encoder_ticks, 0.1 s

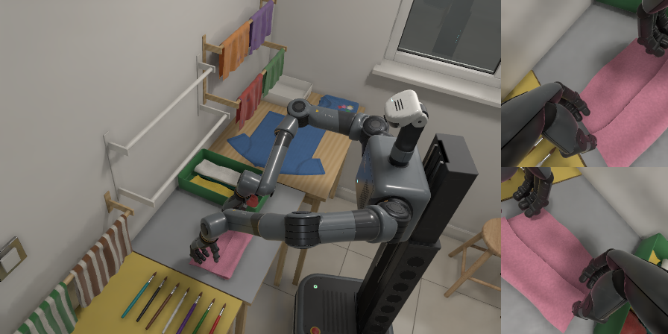R joints 82 39 -94 99 68 -67 93, 552 -2 63, -36 6 -93, 92 -15 -37, 34, tips 16 22 124, 26 72 124, 6 72 125, -15 72 121. L joints 97 48 -120 86 105 -37 24, 628 176 60, -34 16 -93, -83 40 37, 34, tips 16 -22 123, 26 -72 125, 6 -72 124, -15 -72 121. Torso joints 618. Base. Camera 465 1039 1346, 4 -73 -68, -99 -12 7
2977,2492,975,3176,2825,1285,3103,34,16,22,124,26,72,124,6,72,125,-15,72,121,3154,2593,677,3026,3243,1625,2317,34,16,-22,123,26,-72,125,6,-72,124,-15,-72,121,618,0,0,2048

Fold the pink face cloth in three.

2968,2476,957,3113,2742,1318,3104,37,16,21,124,26,73,124,6,73,125,-15,74,121,3126,2572,687,2981,3200,1699,2336,38,16,-20,123,26,-74,125,6,-74,124,-15,-74,121,618,0,0,2048
